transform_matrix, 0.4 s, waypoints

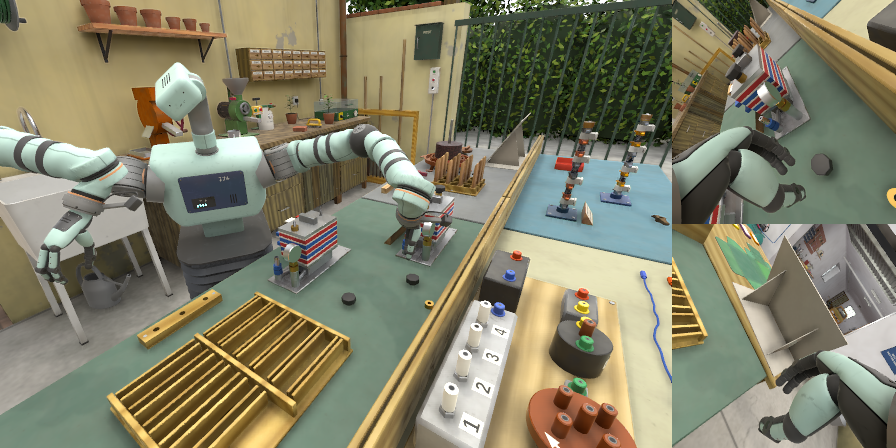R 495 -262 206, -6 -14 -99, 77 -64 5, 38, tips 12 14 104, 20 64 105, 5 65 105. L 552 451 110, 9 -13 -99, 82 -54 15, 22, tips 13 -22 105, 21 -57 106, 5 -57 105. Base. Camera 1145 48 537, -85 30 -44, 34 94 -3
right matrix: 0.636 0.770 -0.055 0.495 0.759 -0.637 -0.138 -0.262 -0.141 0.045 -0.989 0.206; gripper: 0.038; thumb: 0.012 0.014 0.104; index: 0.020 0.064 0.105; middle: 0.005 0.065 0.105
left matrix: 0.557 0.825 0.094 0.552 0.828 -0.544 -0.134 0.451 -0.059 0.153 -0.986 0.110; gripper: 0.022; thumb: 0.013 -0.022 0.105; index: 0.021 -0.057 0.106; middle: 0.005 -0.057 0.105
base: 0.000 0.000 0.000

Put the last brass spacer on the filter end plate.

right matrix: 0.636 0.770 -0.055 0.495 0.759 -0.637 -0.137 -0.262 -0.140 0.045 -0.989 0.206; index: 0.020 0.065 0.105; middle: 0.005 0.064 0.105
left matrix: 0.904 0.426 0.036 0.585 0.427 -0.900 -0.088 0.455 -0.005 0.095 -0.995 0.095; gripper: 0.035; thumb: 0.013 -0.015 0.104; index: 0.020 -0.063 0.106; middle: 0.005 -0.064 0.105
